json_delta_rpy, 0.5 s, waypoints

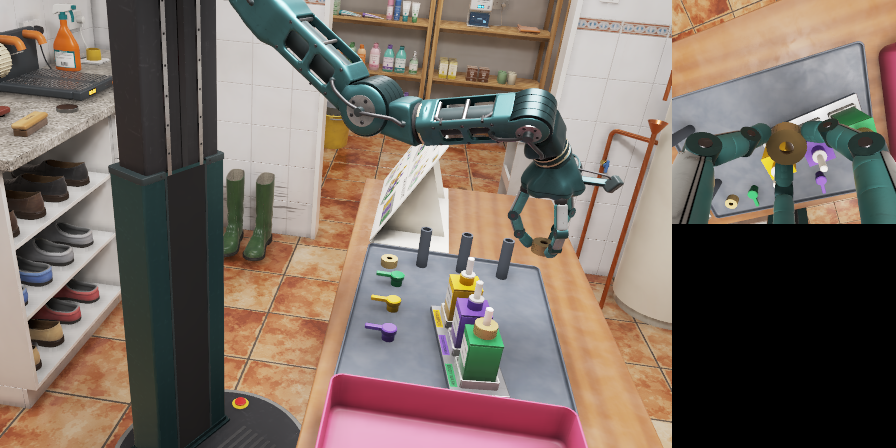R 668 130 231, 8 4 -100, -35 -93 -7, 33, tips 0 -23 153, 23 13 152, -22 13 152. Base. Camera 885 -862 692, -49 76 -44, 82 57 7

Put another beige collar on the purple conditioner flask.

{"arm": {"position": {"x": -69.2, "y": -73.3, "z": -32.1}, "rotation": {"roll": 0.0, "pitch": 0.6, "yaw": 29.2}, "grip": 0.12, "thumb": {"thumb_x": 0.0, "thumb_y": 8.5, "thumb_z": -3.0}, "index": {"index_x": -12.5, "index_y": -6.0, "index_z": -4.5}, "middle": {"middle_x": 10.5, "middle_y": -4.5, "middle_z": -4.0}}}
